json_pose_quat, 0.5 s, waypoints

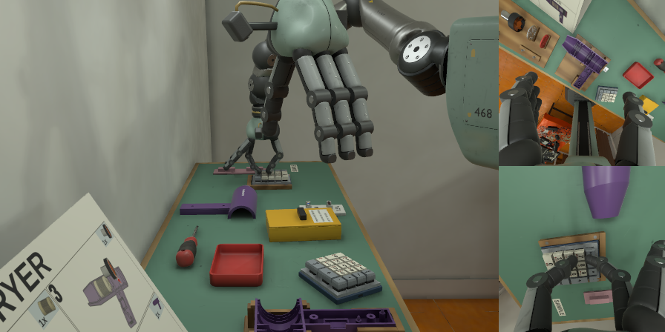R 247 -650 54, 1 0 -100, 84 -55 1, 10, tips 0 -16 145, 23 101 130, 0 12 147, -23 102 129. L 607 66 303, 0 0 -100, 0 -100 0, 126, tips 0 76 145, 23 -74 147, 0 -74 147, -23 -74 147. Base. Camera 921 520 407, -46 -85 -25, -88 48 -2
{"right": {"position": [0.247, -0.650, 0.054], "rotation": [0.002, 0.880, 0.475, 0.003], "gripper": 0.010, "thumb": [0.000, -0.016, 0.145], "index": [0.023, 0.101, 0.130], "middle": [0.000, 0.012, 0.147], "ring": [-0.023, 0.102, 0.129]}, "left": {"position": [0.607, 0.066, 0.303], "rotation": [0.001, -1.000, 0.000, 0.001], "gripper": 0.126, "thumb": [0.000, 0.076, 0.145], "index": [0.023, -0.074, 0.147], "middle": [0.000, -0.074, 0.147], "ring": [-0.023, -0.074, 0.147]}, "base": [0.000, 0.000, 0.000]}

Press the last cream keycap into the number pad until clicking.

{"right": {"position": [0.248, -0.650, 0.045], "gripper": 0.000, "thumb": [0.000, -0.008, 0.146], "index": [0.023, 0.102, 0.130], "middle": [0.000, 0.004, 0.147], "ring": [-0.023, 0.102, 0.130]}}
